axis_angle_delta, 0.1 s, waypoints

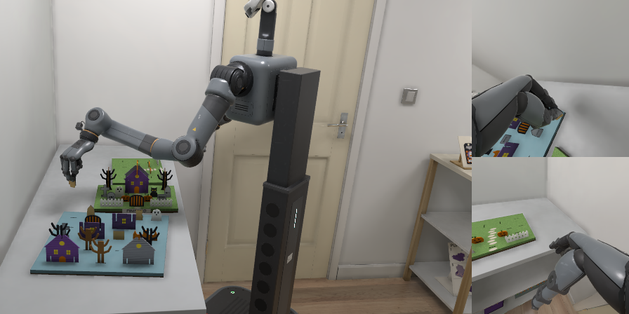R 430 -110 77, -10 52 -85, 99 2 -10, 96, tips 17 -13 122, 29 106 123, 6 107 125, -18 107 121. L 436 603 129, 0 5 -100, 6 -100 -5, 0, tips 17 -39 123, 24 -52 125, 6 -51 125, -13 -42 57. Base. Camera -811 1639 764, 47 -82 -32, -85 -52 9

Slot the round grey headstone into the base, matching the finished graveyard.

right position: 0.0 0.1 0.0; rotation: -0.96 0.00 0.28 0.4; thumb: 0.0 0.0 0.0
left position: 6.4 -6.6 1.0; rotation: 0.00 -0.02 -1.00 17.3; thumb: 0.4 -2.6 -1.3; index: -0.1 1.6 -0.7; middle: 0.0 1.4 -0.8; ring: 0.0 0.1 0.0
base: 0.0 0.0 0.0
